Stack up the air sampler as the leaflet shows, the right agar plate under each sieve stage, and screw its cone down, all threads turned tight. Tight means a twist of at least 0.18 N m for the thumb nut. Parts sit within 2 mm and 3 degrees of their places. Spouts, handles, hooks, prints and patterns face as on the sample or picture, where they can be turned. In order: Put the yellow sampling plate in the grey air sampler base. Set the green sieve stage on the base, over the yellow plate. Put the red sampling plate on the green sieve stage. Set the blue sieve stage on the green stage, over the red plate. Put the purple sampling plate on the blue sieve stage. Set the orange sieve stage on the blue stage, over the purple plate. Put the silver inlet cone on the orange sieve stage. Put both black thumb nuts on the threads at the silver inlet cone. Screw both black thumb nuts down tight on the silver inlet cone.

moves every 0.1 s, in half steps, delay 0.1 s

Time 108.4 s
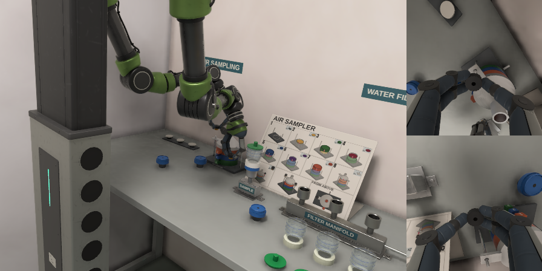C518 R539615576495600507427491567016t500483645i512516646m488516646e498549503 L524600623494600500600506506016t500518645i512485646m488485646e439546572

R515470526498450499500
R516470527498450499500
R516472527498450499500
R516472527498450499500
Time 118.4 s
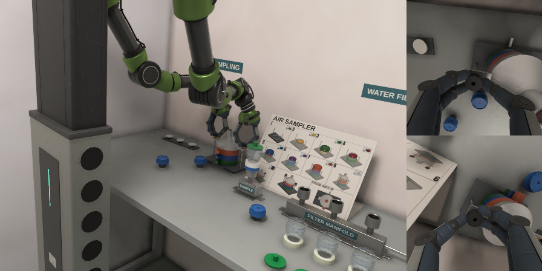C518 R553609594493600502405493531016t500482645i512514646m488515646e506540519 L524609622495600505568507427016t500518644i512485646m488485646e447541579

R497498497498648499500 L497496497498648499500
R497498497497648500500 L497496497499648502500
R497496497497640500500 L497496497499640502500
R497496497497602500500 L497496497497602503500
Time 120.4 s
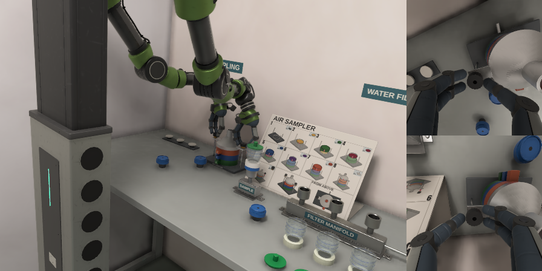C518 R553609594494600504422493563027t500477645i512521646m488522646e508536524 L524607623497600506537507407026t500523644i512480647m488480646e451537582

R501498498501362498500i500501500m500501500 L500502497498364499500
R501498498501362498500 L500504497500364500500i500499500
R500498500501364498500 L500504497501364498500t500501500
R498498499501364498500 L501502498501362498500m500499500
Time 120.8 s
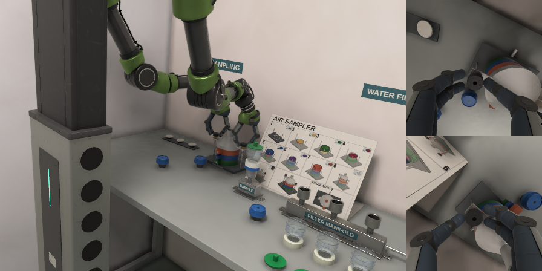C518 R552609595493600498402492481030t500476645i512523647m488523647e505543514 L524608623493600502595507468028t500523645i512478647m488478647e443544576

R500498500503370497500 L500502500503370497500
R501498498504406498500 L503500500501406496500
R503496500504448498500
L501498498501480498500
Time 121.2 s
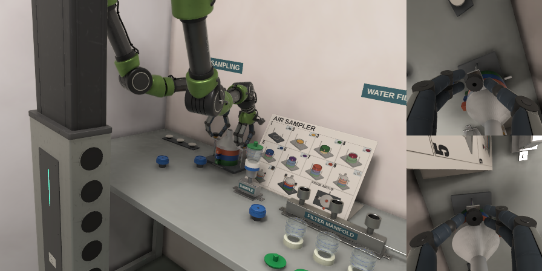C518 R552609595496600495434493425030t500476645i512523647m488523647e504547507 L524608623494600498594506533030t500524645i512477647m488477647e439547570

L498500499500494500500
hold
hold
Rt500504500i500495500m500495500 L498498496t500495500i500505500m500505500
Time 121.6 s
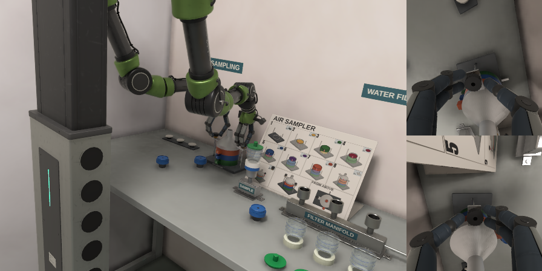C518 R553608595496600495438494422030t500476645i512523647m488523647e504547506 L524609623495600497593506537030t500524645i512477647m488477647e439547569

hold
Rt500504500i500495500m500495500 Li500505500m500505500
R498500499t500504500i500495500m500495500 L500498497t500495500i500505500m500505500
Rt500504500i500495500m500495500 Lt500501500i500505500m500505500
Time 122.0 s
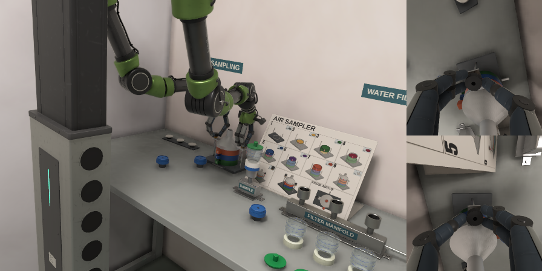C518 R553608595496600495438494422021t500480645i512518647m488518647e504547506 L524608623495600497593506537021t500520646i512482647m488482647e439547569

R498500499500508500500t500499500i500495500m500495500 L498498499500508500500t500501500i500501500m500505500
R498500496500546500500t500503499i500497499m500497499 L497498497500546500500t500496499i500503499m500502499
R498500496499590502500t500509496i500493497m500493497 L498500496500590500500t500488496i500507497m500505497
R500500497498624499500t500516494i500490496m500490496 L500500497500626500500t500485495i500509497m500506497
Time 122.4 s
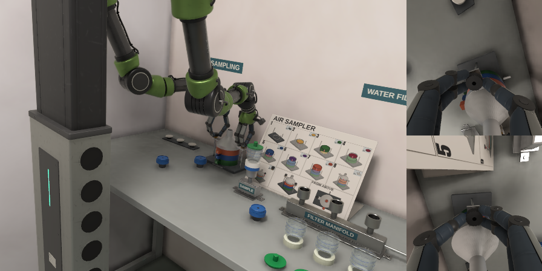C518 R552608594495600496429494430018t500480645i512515647m488516647e504547507 L524608622494600498596506526019t500520646i512484647m488485647e439547570

R500500497498640499500t500517493i500491496m500490496 L500500497500642500500t500488496i500506498m500505498
R500498497500646497500t500516494i500490496m500490496 L498498496498648499500t500488495i500508497m500506498
R498498496500648497500m500489496 L497498495498648499500t500487495i500509497m500508498
R498498496500648497500 L495498496497648497500t500485494i500510496m500509497
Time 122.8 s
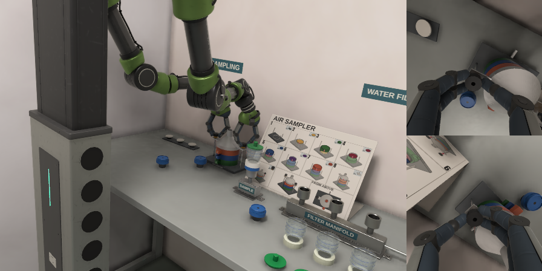C518 R553609594493600499401493489016t500482644i512515646m488515646e504544514 L524609622493600503592508461017t500518645i512484646m488484646e443544575

R498498496498648499500 L497498497498648499500t500484494i500512496m500511496
R497498497498648499500 L497498497497650500500
R497498497498648499500 L497496497497650500500
R497498497497648500500 L496496499497650500500i500511496
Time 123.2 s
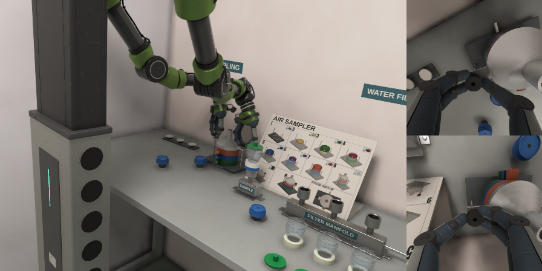C518 R552609594495600505432493573016t500482644i512515646m488515646e509536525 L524609622499600507523507403016t500518645i512485646m488485646e452537583

R497498497497640500500 L494496498499640502500
R498496496497602500500 L496496499497602503500
R498496496497558500500 L497496497497558503500
hold
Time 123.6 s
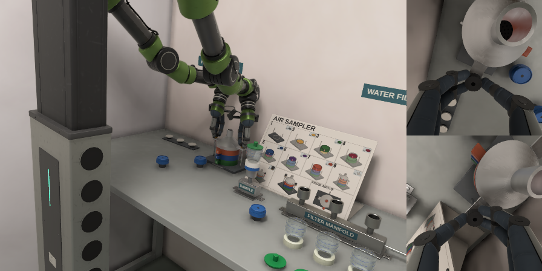C518 R552609594500600506496494600016t500482644i512515646m488515646e515526533 L524609622503600505454506411016t500518645i512485646m488485646e461528587

hold
hold
hold
Rt500507498i500495498m500494498 L496496499t500492497i500506498m500505498
R500498497501496498500t500499500i500499500m500499500 L496496499503496500500t500499500i500501500m500501500
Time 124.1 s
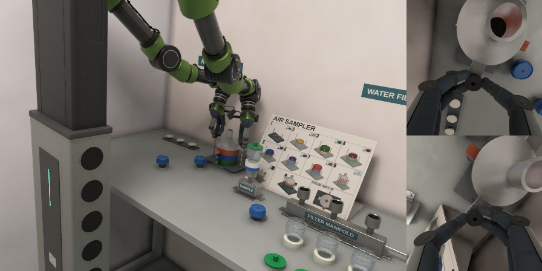C518 R552609594500600505502495600016t500482644i512515646m488515646e516525534 L524609622503600504449505414016t500518645i512485646m488485646e463526587

R500498497501480498500t500498500i500501500m500501500 L496496499503480500500t500502500i500499500m500499500
R500498497500458500500t500498500i500503500m500503500 L496494499502458501500t500502500i500497500m500497500
R500498497502424501500t500497500i500504500m500504500 L497494497500424500500t500503500i500496500m500496500
R500498497502394501500m500504500 L498494499500394500500t500503500m500496500
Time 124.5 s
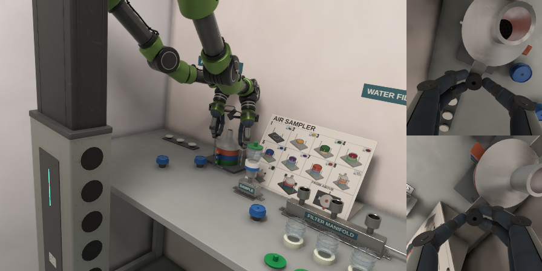C518 R552609594499600506489494599021t500479645i512518646m488517646e516526533 L524608622502600506461506408021t500521645i512482647m488483646e462528587

R500498497500374500500 L500494497500376500500
R500498497500366497500i500503500m500503500 L498492496498366499500
R500496497500364497500i500503500 L498494496498364499500i500498500m500499500
R500498497500364497500m500502500 L498496496498362499500i500497500m500498500
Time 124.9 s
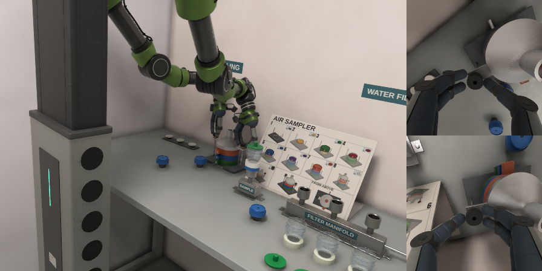C518 R553609595495600505435493576026t500477645i512520646m488521647e510534527 L524608623498600507518507402026t500523645i512480647m488479646e454535584

R500498497500364500500t500499500 L501498496500362500500
R500498497500362500500i500501500m500501500 L501500498500362500500
R500498497500362500500t500499501 L501502498501364498500
R501498498501362498500 L501504498501364498500
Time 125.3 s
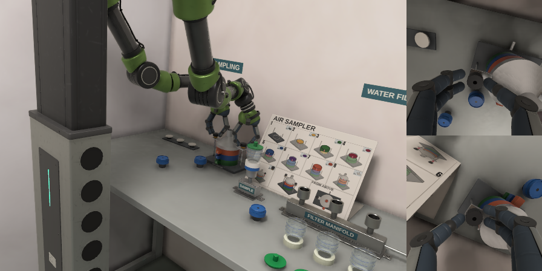C518 R552609595492600499400492500029t500476645i512523647m488523647e505542517 L524608623493600503587507451029t500524645i512477647m488478646e445542578

R500498500503364497500 L500504497501364498500
R500498500503370497500 L500502500501370498500
R500498500503406497500 L501500498503406497500
hold
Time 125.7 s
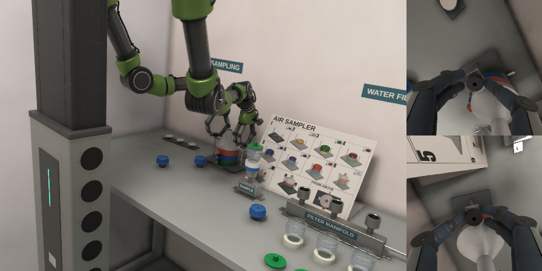C518 R552609595495600495427493432030t500476646i512523647m488523647e504546508 L524609623493600498597508523029t500524645i512477647m488477646e440547571

L501498498501480498500
hold
R498498499500498500500 L498500499500498500500
hold
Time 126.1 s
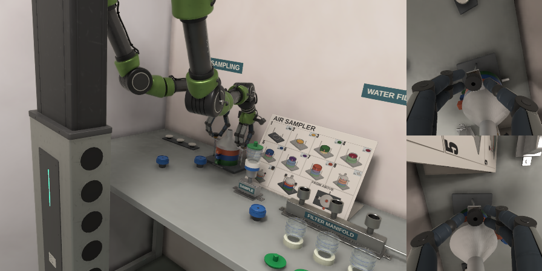C518 R553609595496600495438494422030t500476646i512523647m488523647e504547507 L524609623494600498593507537029t500524645i512477647m488477646e439547570

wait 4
L497498497
hold
hold
hold
Rt500505500i500496500m500496500 L500498497t500496500i500505500m500504500
R500498497502500501500t500506500i500495500m500495500
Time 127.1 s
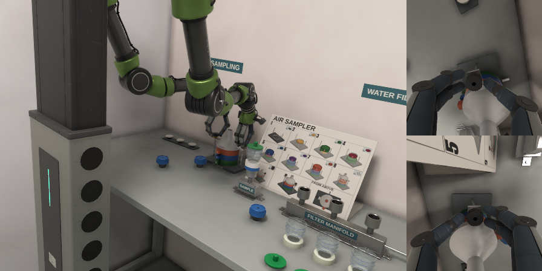C518 R553609595496600495438494422030t500476646i512523647m488523647e504547507 L524609623494600498593506537029t500523645i512477647m488477646e439547569

Rt500506500m500495500 Lt500495500i500506500m500505500
Rt500506500i500495500m500495500 L500498497t500495500i500506500m500505500
R497498497500502500500t500501499i500495500m500495500 Lt500501500i500506500m500505500
R497498497500508500500t500500499i500495500m500499500 L498498496500508500500i500501500m500505500
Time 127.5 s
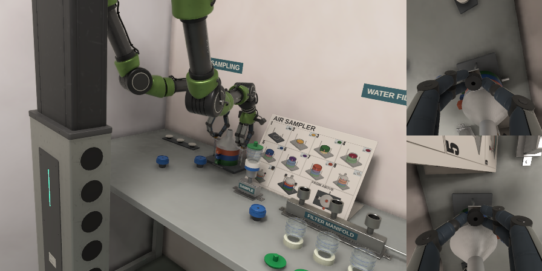C518 R553609595496600495438494422019t500482646i512518647m488518647e504547506 L524609623494600498593507537019t500519646i512483647m488482647e439547569

R497500497500546500500t500506498i500498499m500497499 L498498496500546500500t500494498i500505498m500504499
R500500497500590500500t500513496i500495498m500493498 L498500496500590500500t500486495i500508496m500506497
R500500497500624500500t500516495i500494497m500492497 L500500497500624500500t500481493i500513495m500510495
R500498497498642499500t500516494i500492497m500491497 L500498497498642499500t500483493
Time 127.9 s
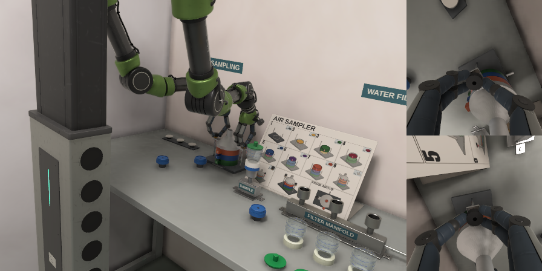C518 R553609595494600496418493443017t500482646i512516646m488517647e504547508 L524609622493600500599507510017t500519645i512485646m488485646e439547570

R498498496498648499500t500517493i500491496m500489496 L498498496498648499500t500484494
R497498495498650499500t500518493i500489496m500488496 L498496496497648497500
R497498495498648499500t500517493m500488495 L497496497497648497500i500513495m500510496
R495498496498648499500 L497498497497648497500
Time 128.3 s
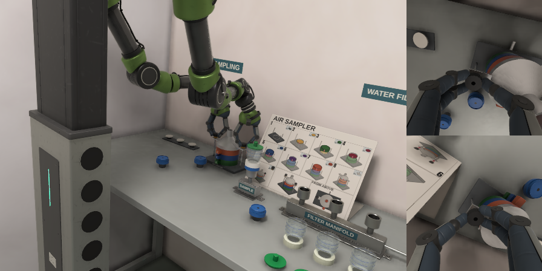C518 R553609594493600502402492520016t500483645i512516646m488516647e505542516 L524609622494600505575508434016t500518645i512485647m488485646e444543577

R495498496497648497500 L497498497498648499500
R495498496497650500500 L497496497497648500500
R494498498497650500500 L497496497499648502500
R496496499499642502500 L497496497499642502500
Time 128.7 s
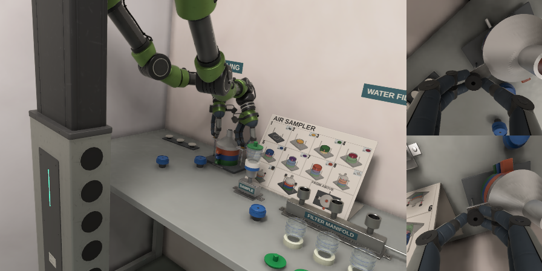C518 R553609594497600507449493586016t500483645i512516646m488516646e510534527 L524609622500600507503507400015t500518645i512485646m488485646e454534584

R496496499497602500500 L498496496499602502500
R497496497499558502500 L498496496499558502500
hold
hold
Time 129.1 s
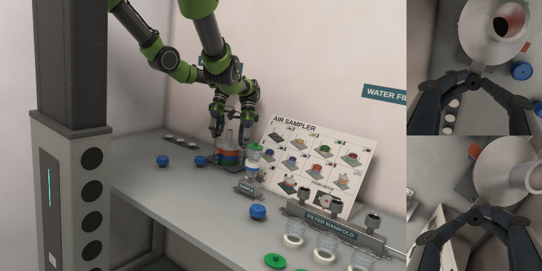C518 R552609594501600506500494600016t500483645i512516646m488516646e516526533 L524609622503600505451506413016t500517645i512484647m488485646e462527587

hold
hold
Rt500509497i500494498m500494498 Lt500493498i500507498m500506499
R498498499500494500500t500499500i500499500m500499500 L498496499502494501500t500501500i500501500m500501500
R498498499500480500500t500498500i500501500m500501500 L498496499502480501500t500502500i500499500m500499500
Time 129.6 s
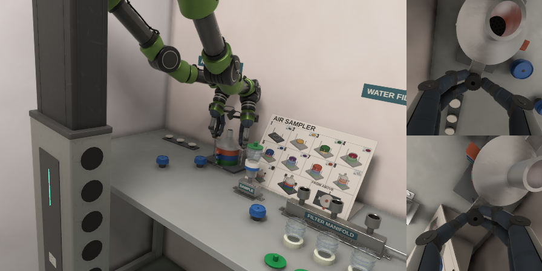C518 R552609594500600506502494600016t500483645i512516646m488516646e516526533 L524609622503600505449506414016t500517645i512484647m488484646e462527587

R498498499500458500500t500498500i500503500m500503500 L498496499500458500500t500503500i500498500m500498500
R500498497502424501500t500497500i500504500m500504500 L500494497501424498500t500503500i500496500m500496500
R500498497502396501500t500496500i500506500m500505500 L498494499501394498500t500503500
R500498497500376500500t500496499m500504500 L500492497500374500500
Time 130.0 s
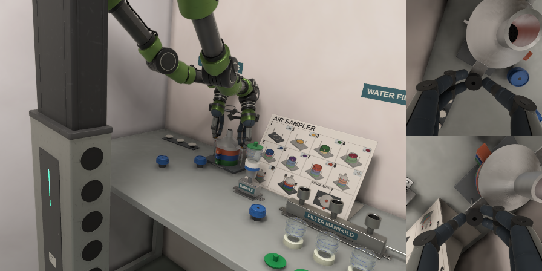C518 R553609594499600506483494598022t500479646i512518646m488519646e515527532 L524608622502600505467506406022t500521645i512482647m488481646e460528587

R500498497500366497500 L498492496500366500500i500497500m500498500
R500498497500362497500t500499500 L500494497500364500500t500501500m500498500
R500498497500362497500 L500496497500362500500
R500498497500362497500 L500498497498362499500
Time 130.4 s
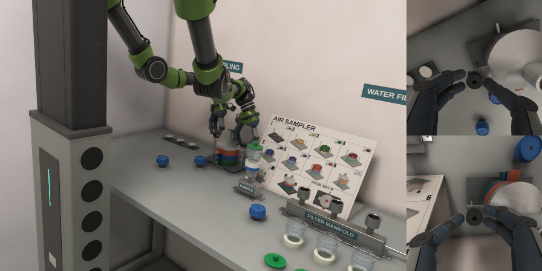C518 R553609595494600504417493555030t500475645i512523646m488522646e509536524 L524608622497600506546507411028t500523645i512478647m488478647e451537582

R500498497501364498500 L500500497500362497500m500499500
R500498497501364498500 L500502497500364497500t500501500
R501496498501364498500 L500504497501364498500
R500498500501362498500 L500504500501364498500
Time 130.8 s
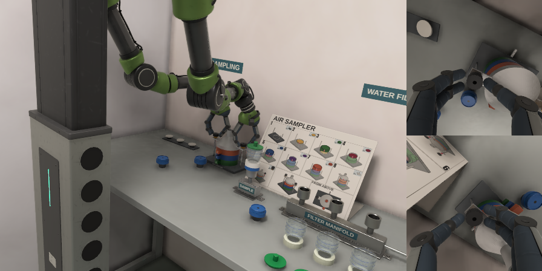C518 R552609594493600499402493481030t500475646i512523646m488522646e504543514 L524608622493600502595507468029t500524645i512477647m488477647e443544576

R500498500501370498500 L500502500501370498500
R502498501503406497500 L503500500500406497500
R503496500503448497500 L501500498500446497500
L501498498
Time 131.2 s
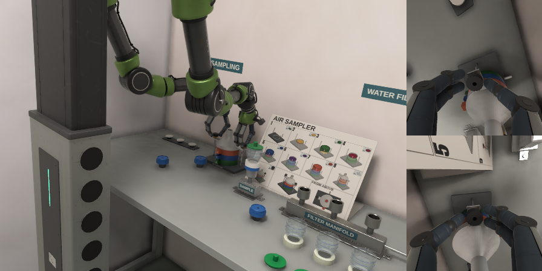C518 R552609595495600495431493428030t500475646i512523646m488522646e504547507 L524609623493600498595507529030t500524645i512477647m488477647e439547570

hold
hold
hold
Rt500505500i500495500m500496500 Lt500496500i500506499m500505500
R497500497 L500500497502502501500
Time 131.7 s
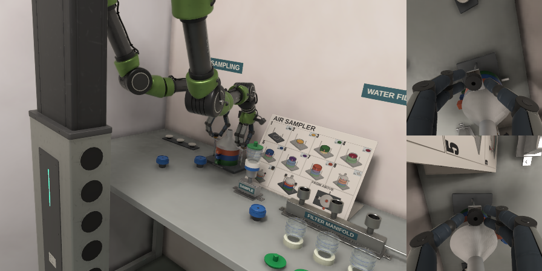C518 R553609595496600495438494422030t500475646i512523646m488522646e504547507 L524608623494600497592506538030t500524645i512477647m488477647e439547569

Rt500505500m500496500 Lt500496500m500505500
Rt500505500i500495500m500496500 Lt500496500i500505500m500505500
Rt500501500i500495500m500496500 Lt500496500i500504500m500505500
R498498499500508500500m500496500 L498498499501508498500t500501500i500499500m500505500
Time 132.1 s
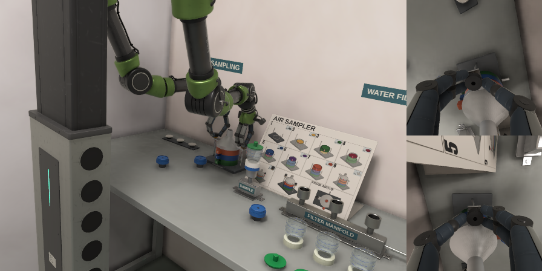C518 R553609595496600495438494422021t500480646i512518646m488518646e504547506 L524609623494600498593507537020t500520645i512483646m488482647e439547569

R500498497500546500500t500504498i500498499m500498499 L498498496500546500500t500498499i500502499m500502499
R500500497499590502500t500511496i500495498m500495498 L498500496500590500500t500491497i500507497m500506497
R500500497500624500500t500517493i500491496m500491496 L498500496500624500500t500485494i500511496m500509496
R500500497500640500500t500518493i500490496m500489496 L500498497498640499500t500487495i500508497m500507497
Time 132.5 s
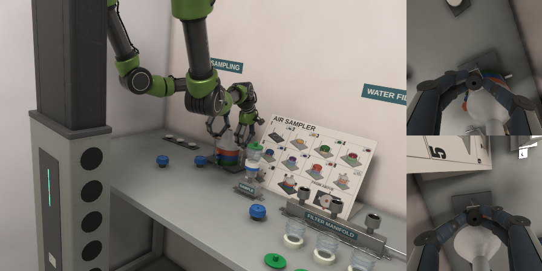C518 R553609594495600496429494430019t500480646i512516647m488517646e504546508 L524609622493600499596507526019t500520645i512483646m488485647e439547570

R498498496500646497500i500490496 L498498496498646499500i500509497m500507497
R497498497500648497500t500515494 L498496496498648499500t500487495i500510497m500509497
R497496497498650499500i500490496 L497498497498648499500t500486494i500511496m500510496
R497498497498650499500 L497498497498648499500
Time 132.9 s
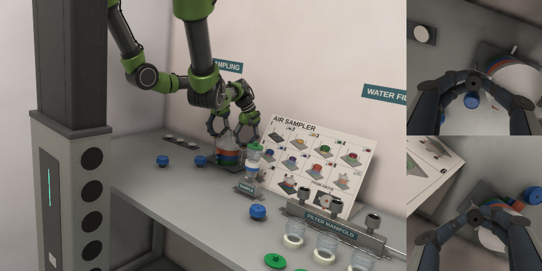C518 R553609594493600501401493509016t500483645i512515646m488516646e505542516 L524609622494600505582508443016t500518644i512484646m488485646e444543577

R497498497497648500500 L497498497497648500500t500486495
R496498499497648500500 L497496497497648500500
R496496499497648500500 L497496497497648500500
R496496499497642500500 L497496497497640500500
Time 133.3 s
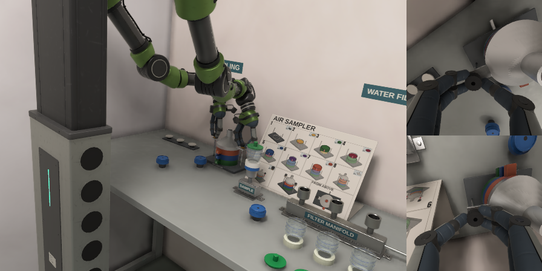C518 R552609594496600506440493580016t500483645i512515646m488516646e510533527 L524609622499600507513508401016t500518644i512484646m488485646e454534584

R497496497497602500500 L497496497499602502500
R498496499499558502500 L498496496499558502500
hold
R498496499
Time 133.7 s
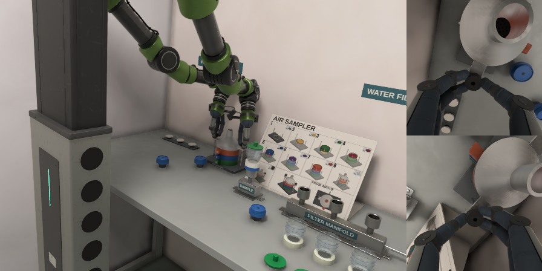C518 R552609594500600506499494600016t500482645i512515646m488516646e516526534 L524609622503600506452506413016t500518644i512484646m488485646e462527587

hold
hold
Rt500508497i500495498m500495498 L497498497t500493498i500506498m500506498
R500496497502502501500t500499500i500499500m500499500 L497496497500496500500t500500499i500501500m500501500
R500498497502506501500t500498500i500501500m500501500 L497496497500480500500t500501500i500499500m500499500
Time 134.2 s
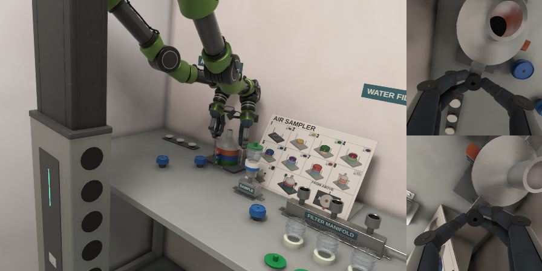C518 R552609594500600506502494600016t500482645i512515646m488516646e516525534 L524609622503600505449506414016t500518644i512484646m488485646e462527587

R500498497500514500500t500498500i500503500m500503500 L498494499500458500500t500503500i500497500m500497500
R500498497500524500500t500497500i500504500m500504500 L498494499500424500500t500503500i500496500m500496500
R497498497500534500500 L498494499500396500500
R497496497502542501500 L500492497500376500500
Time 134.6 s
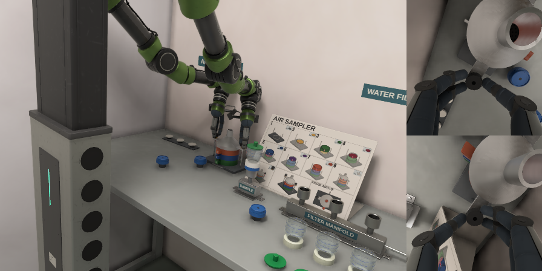C518 R553609594501600506511494599023t500479645i512519646m488519646e517524534 L524608622501600506474506404023t500521645i512480646m488481646e460529586

R495496496502544501500i500503500m500502500 L500492497500366500500
R495496496500546500500t500499500m500502500 L500494497501362498500i500499500m500498500
R497498495500546500500m500502500 L498496496500362497500i500499500
R497498497500546500500 L500498497500362497500i500499500
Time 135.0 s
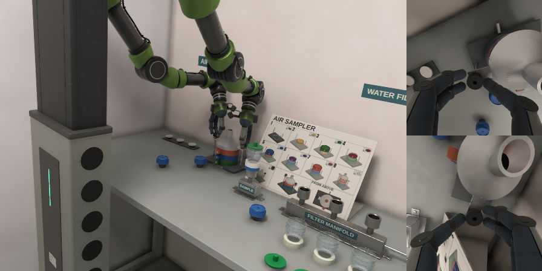C518 R552609594502600506535494593028t500477645i512522646m488522646e519523535 L524608623496600507546508411026t500522645i512479646m488479646e451537583

R498498496500546500500 L500500497500364497500t500501501i500499500m500499500
R497496497502544501500 L500502497498364499500m500499500
R497496497502544501500 L500504497500364497500
R498498496502544501500 L498504499501362498500
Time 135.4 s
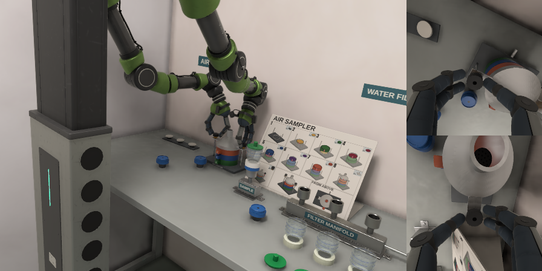C518 R552609594504600505558494581029t500477645i512522646m488522646e521523534 L524608623493600502595507468028t500523645i512478646m488478647e443544575

R498498496500544500500i500501500 L500502500501370498500
R498498496500532500500 L503500500503406497500
L504498498501448496500
R497498497
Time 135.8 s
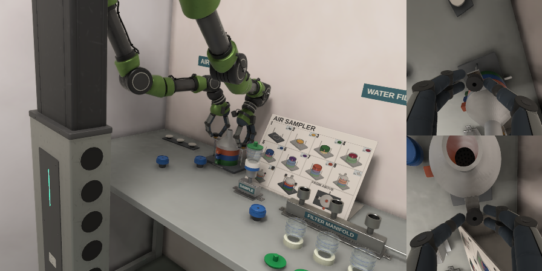C518 R552609594505600504573494568029t500477645i512523646m488522646e521524533 L524609623493600498595507529029t500524645i512478646m488478647e439547570

Lt500501500i500499500
L497500497500498500500
hold
hold
hold
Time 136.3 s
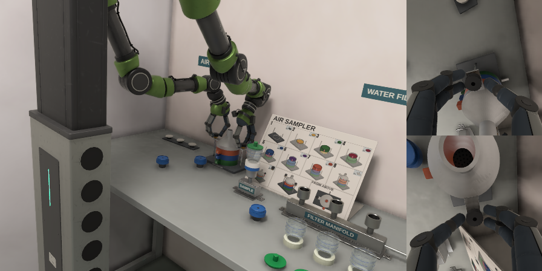C518 R552609594504600504575494566029t500477645i512523646m488522646e521524532 L524609623495600498592506538030t500524646i512477647m488478647e438547569

hold
L498498499
R498496496
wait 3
Rt500503500i500497500m500497500 Lt500496500i500504500m500504500
